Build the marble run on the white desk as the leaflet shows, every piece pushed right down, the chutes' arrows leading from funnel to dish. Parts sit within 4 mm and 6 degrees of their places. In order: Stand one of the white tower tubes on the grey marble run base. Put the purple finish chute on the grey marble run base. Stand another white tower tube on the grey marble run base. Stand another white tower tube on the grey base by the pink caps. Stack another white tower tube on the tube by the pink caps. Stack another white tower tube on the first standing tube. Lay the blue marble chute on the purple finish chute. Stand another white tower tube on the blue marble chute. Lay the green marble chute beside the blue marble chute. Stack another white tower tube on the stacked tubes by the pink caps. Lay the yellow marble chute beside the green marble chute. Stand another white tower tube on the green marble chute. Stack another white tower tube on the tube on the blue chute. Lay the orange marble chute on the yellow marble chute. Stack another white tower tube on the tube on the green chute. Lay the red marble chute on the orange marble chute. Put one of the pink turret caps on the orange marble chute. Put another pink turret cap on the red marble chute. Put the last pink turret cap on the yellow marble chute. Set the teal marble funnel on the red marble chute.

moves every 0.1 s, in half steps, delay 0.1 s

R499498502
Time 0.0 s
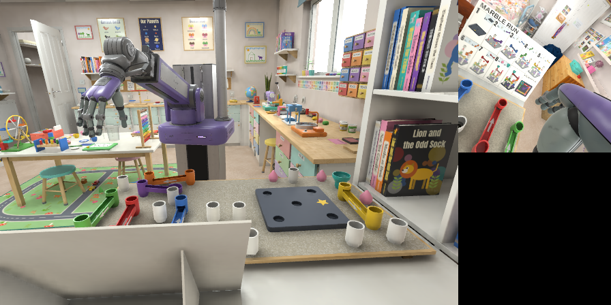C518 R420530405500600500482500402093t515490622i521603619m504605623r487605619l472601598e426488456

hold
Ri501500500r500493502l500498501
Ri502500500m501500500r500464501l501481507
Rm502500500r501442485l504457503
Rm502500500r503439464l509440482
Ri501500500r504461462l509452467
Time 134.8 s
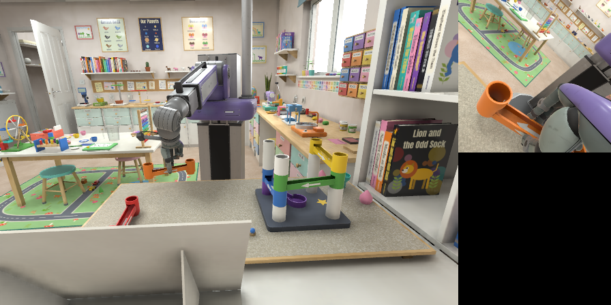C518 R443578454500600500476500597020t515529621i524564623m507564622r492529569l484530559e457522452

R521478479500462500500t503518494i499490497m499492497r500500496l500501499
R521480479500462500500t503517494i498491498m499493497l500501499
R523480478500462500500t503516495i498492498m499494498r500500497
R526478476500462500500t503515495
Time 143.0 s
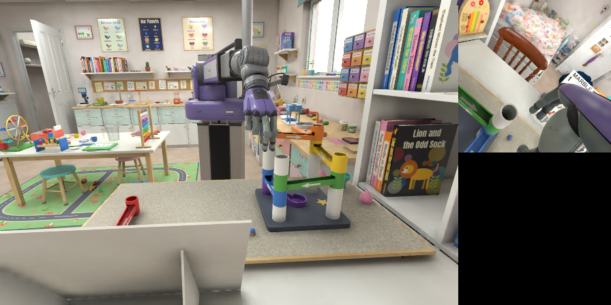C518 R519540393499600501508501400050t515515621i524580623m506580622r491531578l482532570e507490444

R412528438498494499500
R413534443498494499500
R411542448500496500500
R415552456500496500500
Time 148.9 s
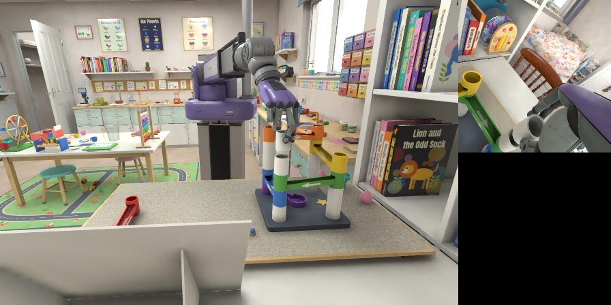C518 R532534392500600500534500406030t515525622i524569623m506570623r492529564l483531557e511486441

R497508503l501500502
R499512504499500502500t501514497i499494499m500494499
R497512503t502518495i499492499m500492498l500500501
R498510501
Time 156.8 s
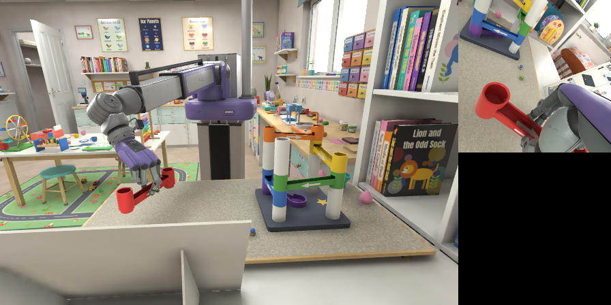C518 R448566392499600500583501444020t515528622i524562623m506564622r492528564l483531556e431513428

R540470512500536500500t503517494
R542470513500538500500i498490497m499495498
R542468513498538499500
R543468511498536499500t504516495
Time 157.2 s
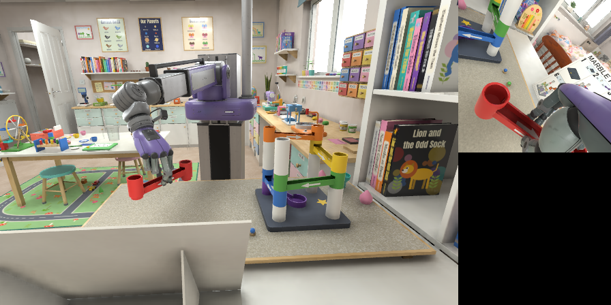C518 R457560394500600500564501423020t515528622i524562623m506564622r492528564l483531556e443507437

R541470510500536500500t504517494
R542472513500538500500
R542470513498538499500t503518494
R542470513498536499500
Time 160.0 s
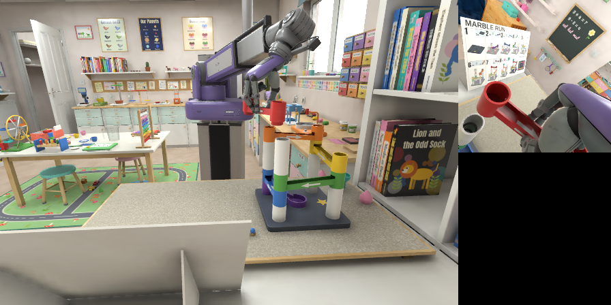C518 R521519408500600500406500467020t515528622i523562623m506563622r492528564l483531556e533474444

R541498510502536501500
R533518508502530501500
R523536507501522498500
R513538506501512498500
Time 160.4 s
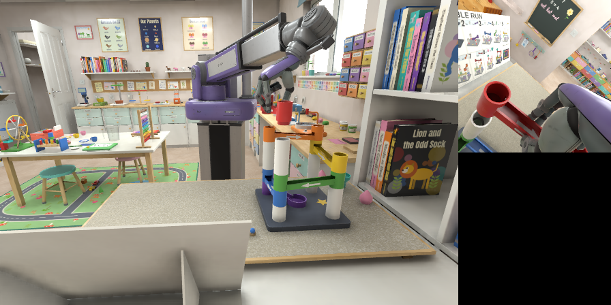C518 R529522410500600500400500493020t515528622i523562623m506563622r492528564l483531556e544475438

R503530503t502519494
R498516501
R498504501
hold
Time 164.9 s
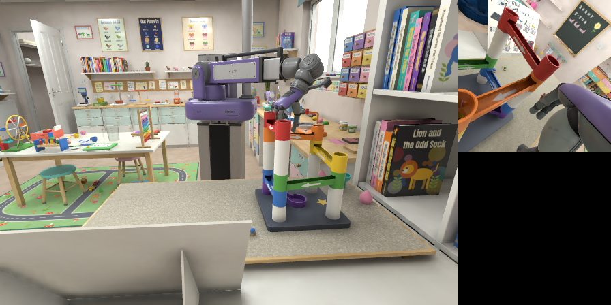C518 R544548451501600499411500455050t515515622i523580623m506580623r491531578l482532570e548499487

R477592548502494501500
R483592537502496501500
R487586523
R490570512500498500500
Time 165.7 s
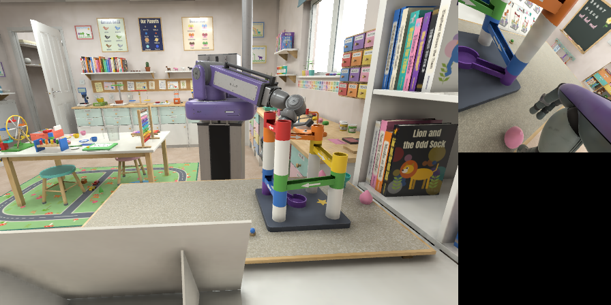C518 R539578462500600500413500450050t515515622i523580623m506580623r491531578l482532570e544521496

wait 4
R498500499
hold
R498500499
hold
hold
R498514501
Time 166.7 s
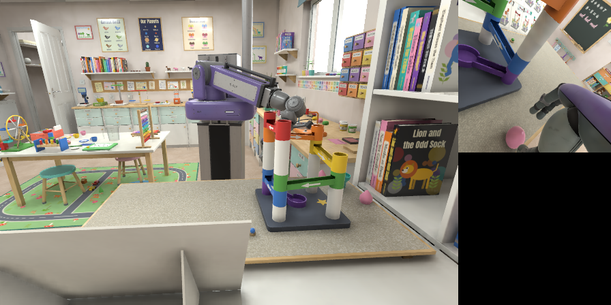C518 R539578461500600500413500450050t515515622i523580623m506580623r491531578l482532570e544521495

R498530501
R498536499
R500534500t500501500i501502500m500498500
R499534502t500504500i501499500m500497500
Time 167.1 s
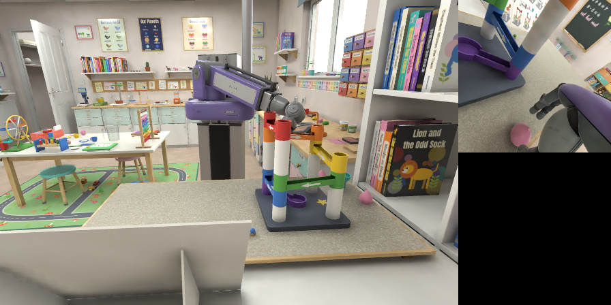C518 R539586461500600500413500450050t515515622i523580623m506580623r491531578l482532570e544527495

R498532501t500505500i500497500m500495500
R498524501t500508500i500493500m500493500
R498514499t500509500i500492500
Ri500493500m500495500
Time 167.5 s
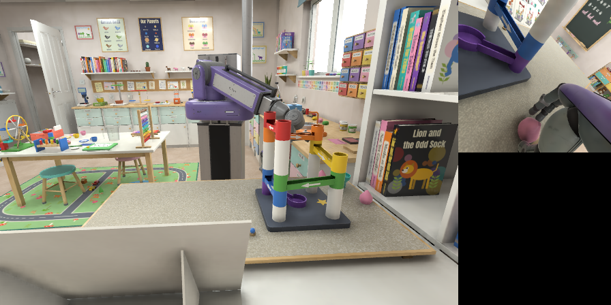C518 R539591462500600500413500450036t515523622i524574623m506573623r491531578l482532570e544532495

Rt500502500i500494500m500496500
Rt500503499i500495499m500497499
Rt501514495i499491498m500492497r500499497l501499498
Rt502525491i498488497m500488496r500499496l502499496
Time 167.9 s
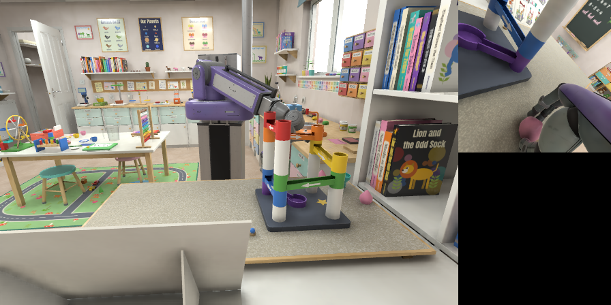C518 R539591462500600500413500450031t515524622i524570623m506570623r491531578l482532570e544532495

Rt502522493i498489498m500490497r500499496
Ri499488498m500489497r500499496l502500496
Rr500499496l502500496
Rt502518494i499490498m499490497r500499496l501499496
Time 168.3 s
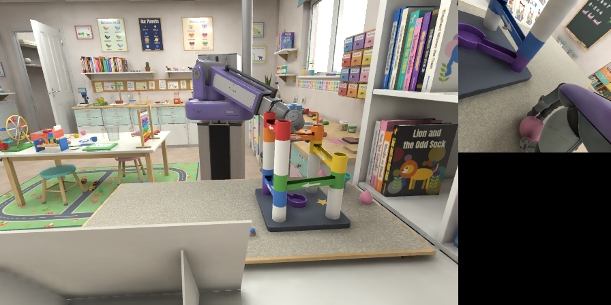C518 R539591462500600500413500450028t515526622i525569623m507570623r492530573l483531564e544532495

R500482500t502516495i498492498m499492497r500499496l501499496
R501462498t502513496i498493498m500493497r500499496l500499496
R506442493500494500500t502512497i499493499m500494498r500499496
R513428485500488500500t502513496r500499496l500500498
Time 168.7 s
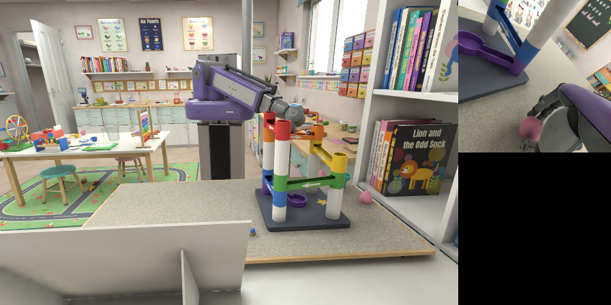C518 R540584461500600500414500449029t515525622i524569623m506570622r492528569l483530559e544526495

R520416475500484500500t502517495i499491499m500492498r500500496l500501498
R526410468500480500500t501516495
R529408465500476500500t501514496i498492498m500493498r500500497
R532406464500474500500t501513497r500500497
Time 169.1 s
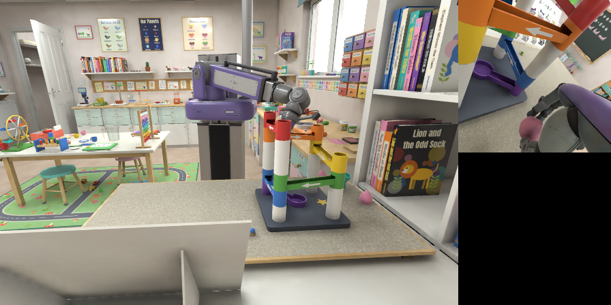C518 R545568456500600500421500439029t515525622i524569623m506570623r492528566l483531557e546515493

R529406465500476500500t501511497i499494499m500494498
R527406466498476499500t501512497r500501498
R529406465499476498500t502514496i499493499
R532406462499474498500
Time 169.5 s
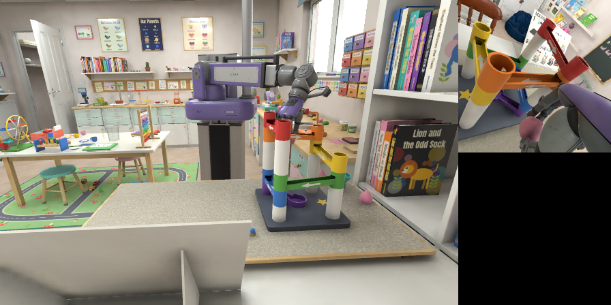C518 R552546447500600501435500424029t515525622i524569623m506570623r492529564l483531557e549495488

R533410458498472499500t501513496
R536414456498470499500t501512497
R541418452500468500500
R542428450500468500500
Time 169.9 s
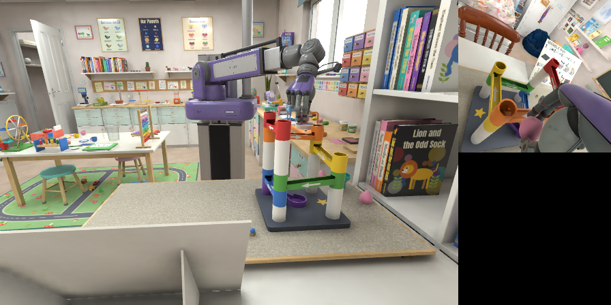C518 R559529439500600501450500413029t515525622i524569623m506570623r492529564l483531557e551484484

R535468458498474499500
R523510471499482498500
R510530486
R504528495
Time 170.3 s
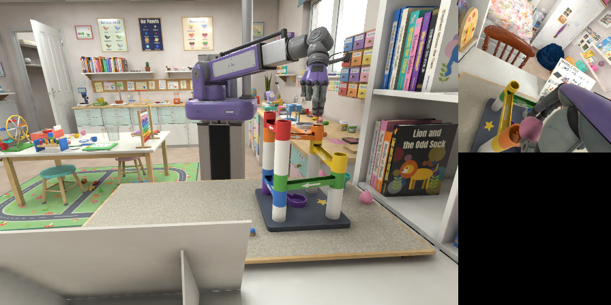C518 R566526431500600501465501406029t515525622i524569623m506570623r492529564l483531557e555479476

R500516500498500499500
hold
hold
hold
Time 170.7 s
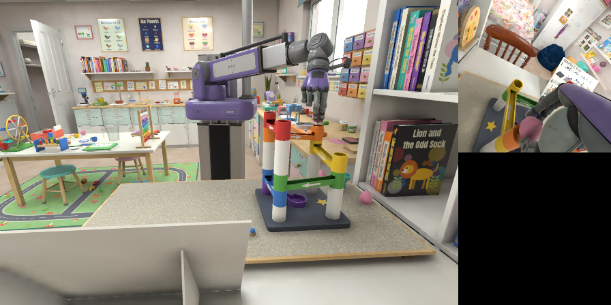C518 R566529431500600500465500406029t515525622i524569623m506570623r492529564l483531557e555481476

R499504502
R499510504499500498500
R497512503
R498512501
R498512499
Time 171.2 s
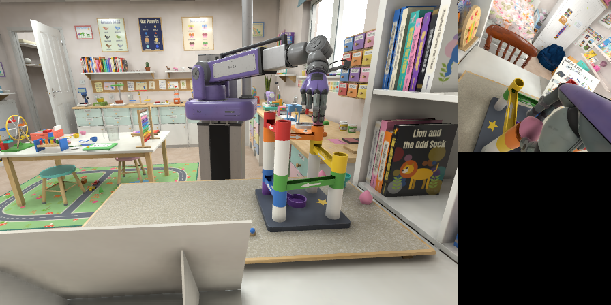C518 R566531431501600500465500406029t515525622i524569623m506570623r492529564l483531557e554483477

R498512501
R498512501
R498510501
hold
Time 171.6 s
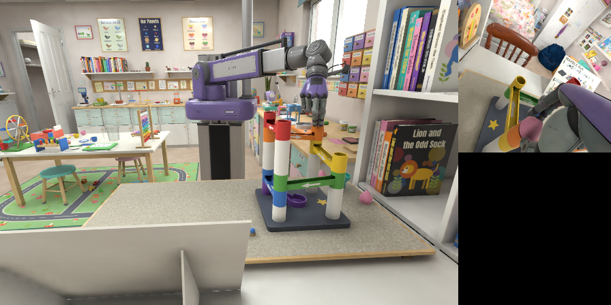C518 R566534431501600499465500406029t515525622i524569623m506569623r492529564l483531557e554486477

R498504499
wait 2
R498500501t501510498i499495499m500496499
R498498501t500503500i500498500m500499500r500500499
Rt500499500i500501500m500501500r500500501
Rr499500500
Rt500499500i500501500m500501500r500500499
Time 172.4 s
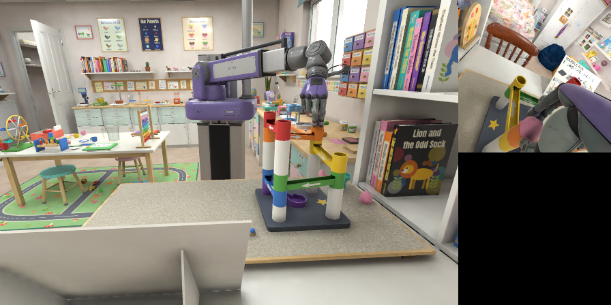C518 R566534431501600499465500406033t515523622i524570623m506571623r492529565l483531557e554486477

Ri500501500m500501500r500500499
Rt500497500i500503500m500503500
Rt500495500i500506500m500505500r500500503l500500503
Rt500496500i500505500m500504500r500499505l500500505
Rt500498500r499502509l500501510
R500494500r499502507l500500506
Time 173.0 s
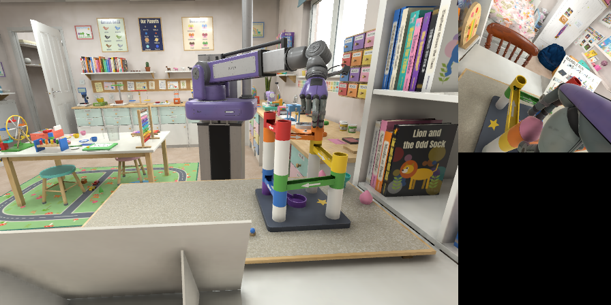C518 R566534431501600500465500406042t515519622i524576623m506576623r492528569l483531560e554486477

R500480500t500497500i500503500m500503500r499501504
R498462501t500496500i500504500m500504500r500501503l500500502
R499440504t500497500r500501503l500501502
R505430512l500501502
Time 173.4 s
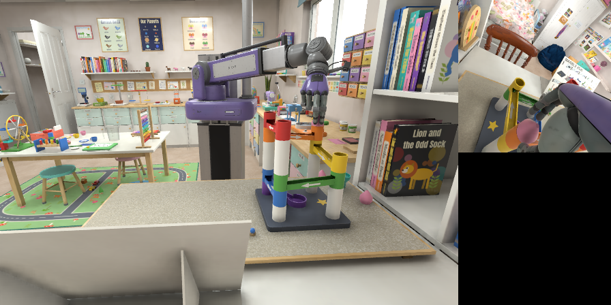C518 R566530431501600499465500406047t515517622i524579623m506578623r491530575l482531565e554482477

R522450538r500501502l500501504
R539484566
R550518578
R547544574501500502500
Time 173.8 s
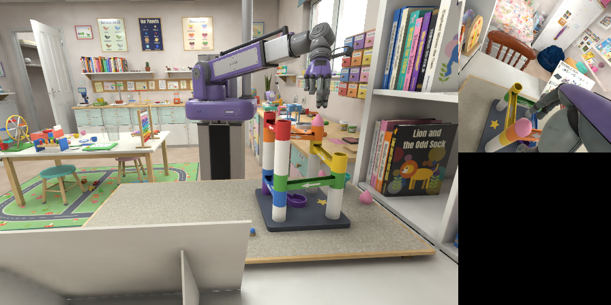C518 R571520439501600499465500406050t515515622i524580623m506580623r492531578l482532569e558474484

R541564566
R535578556
R526588545
R521594535
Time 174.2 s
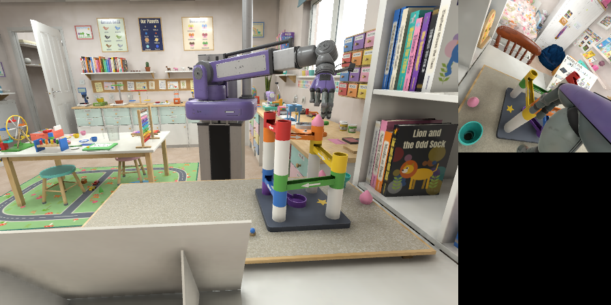C518 R582536454500600499465499406050t515515622i524580623m506580623r492532578l482532570e567489497

R513598525
R511600520
R506600514
R503598509
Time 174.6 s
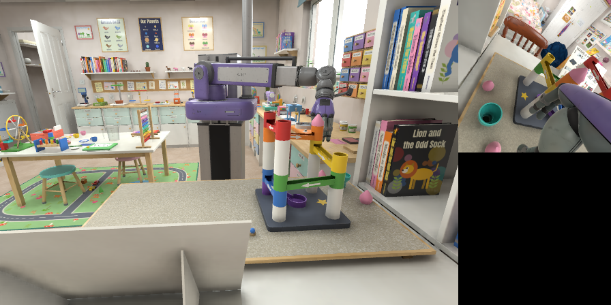C518 R585555459500600500465499406050t515515622i524580623m506580623r492532578l482532570e569503500

R503586505
R501570502
R498550501
R498530501
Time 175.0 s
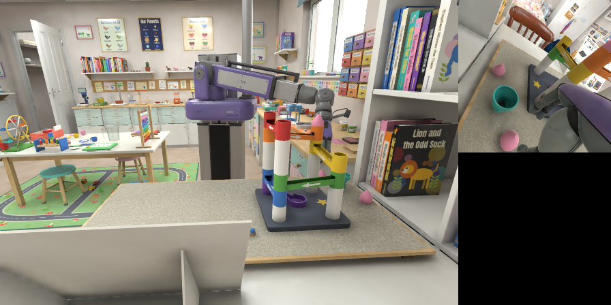C518 R586576461500600500465500406050t515515622i524580623m506580623r492532578l482532570e571521501

R498514501
hold
hold
hold
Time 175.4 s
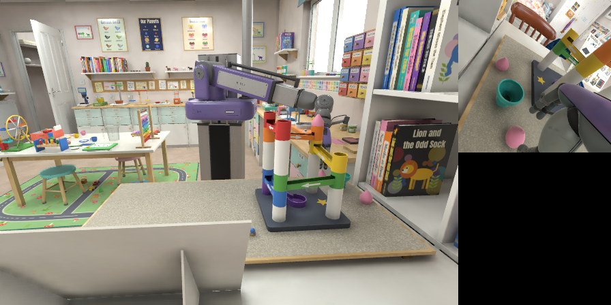C518 R586579461500600500465500406050t515515622i524580623m506580623r492532578l482532570e571522501

R498512499
R498528499
R498536499
R498536499t500502500m500498500
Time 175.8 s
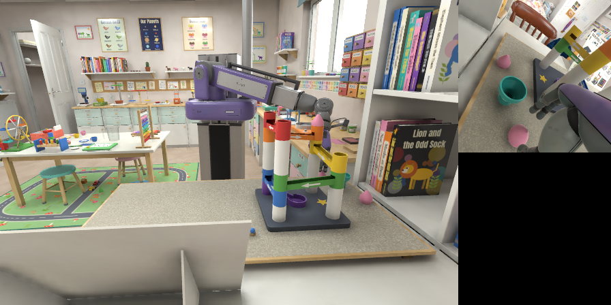C518 R586583461500600500465500406050t515515622i524580623m506580623r492532578l482532570e571525501

R498534499t500503500i500497500m500497500
R498534499t500505500i500496500m500495500
R498524499t500507500i500493500m500493500
R499514502t500509500i500494500m500495500
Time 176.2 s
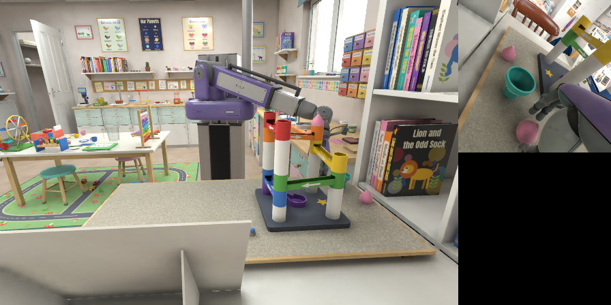C518 R586591460500600500465500406040t515520622i524576623m506575623r492532578l482532570e571532501

R499506502i500493500m500495500
Rt500503500i500494500m500496500
R498498499t500502499i499496499m500498499
Rt501514496i499492499m500494498r500499496l500500498
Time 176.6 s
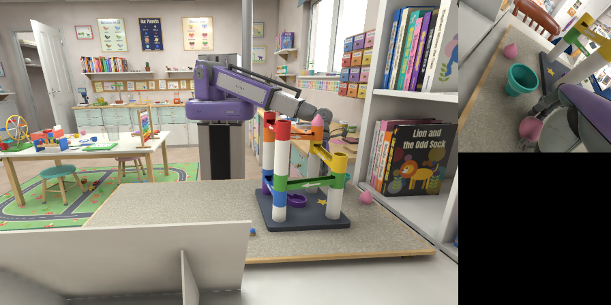C518 R586592461500600500465500406031t515524622i524570623m506570623r492532578l482532570e571533501

Rt502524491i498489497m500490496l501499496
Rt502522493r500499496
Ri499488497m499489497r500499496l502499496
Rt502519494i499488498m499490497r500499496l501500496
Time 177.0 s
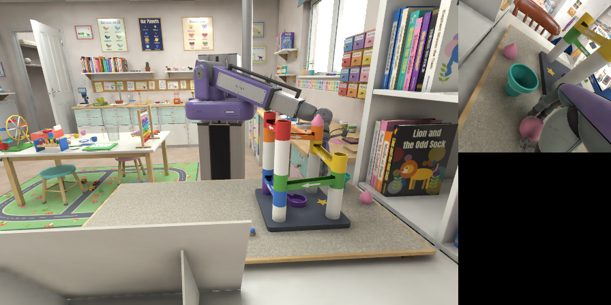C518 R586592461500600500465500406029t515526622i524569623m506570622r492530574l483531565e571533501

R498496499t502519494i499489498r500499496l501500496
R498480499t502518494r500499496l501499496
R498462501t502517495m500491498r500499496l501500496
R494442500t502516495i498491498m500492498r500499496
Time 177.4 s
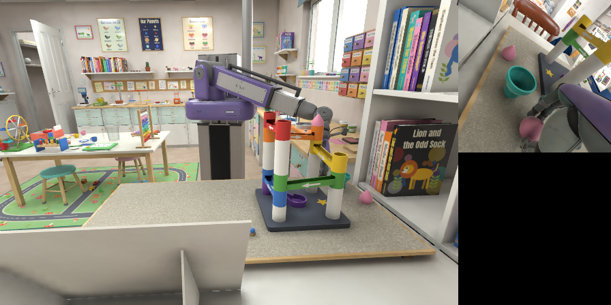C518 R586589460500600500465500406029t515526622i524569623m506570622r492529570l484530561e571532501

R489424497t502515496r500499496l500500498
R478412491m500493498r500500496l500500498
R470406489500502500500t501514496i499491499r500500496
R463406485500504500500
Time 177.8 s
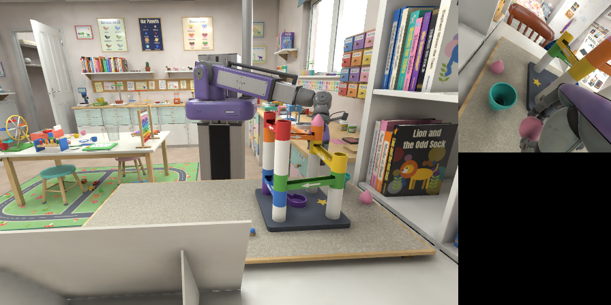C518 R583572459500600500465500406029t515526622i523569623m506570623r492529566l484531557e568519500

R458406481500504500500r500500497
R452410477500504500500t501513496i499492498m500494498
R447412474499506502500t501511497i499493499m500495498
R444416471499506502500t501510498i500494499
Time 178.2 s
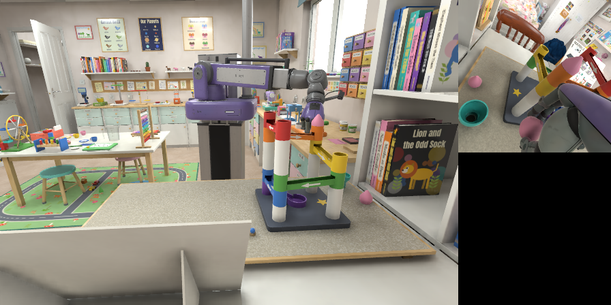C518 R572550454500600500462500408029t515525622i524569623m506570623r492528564l484531556e559499497

R443422468500504500500t501511497
R437424467500506500500
R434428464499506502500i499494499m500495499
R430434460499506502500
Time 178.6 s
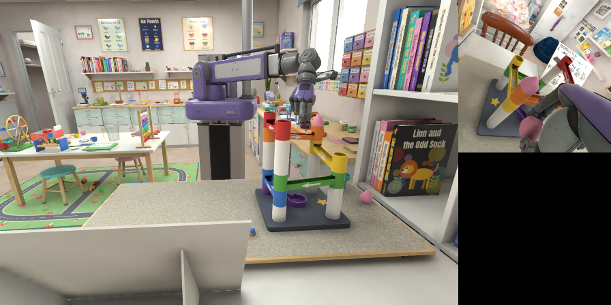C518 R559534447500600500458500409029t515525622i524569623m506570622r492528564l484531556e549486491

R429436458500506500500
R428438455500506500500
R428440455498506501500
R424442454498506501500
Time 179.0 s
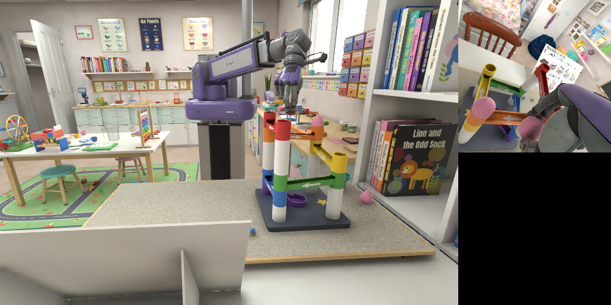C518 R546523439501600501455501411029t515525622i524569623m506570623r492528564l484531556e540478485

R427450457499506502500
R434470462499506502500
R447492469498506501500
R465512483
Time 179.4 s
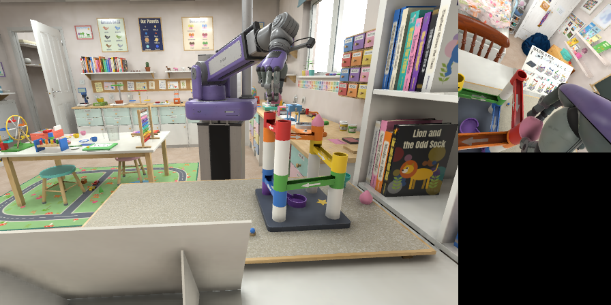C518 R532514430500600500451500413029t515525622i524569623m506570623r492528564l484531556e530470477

R487520494500502500500
R496514499
hold
hold
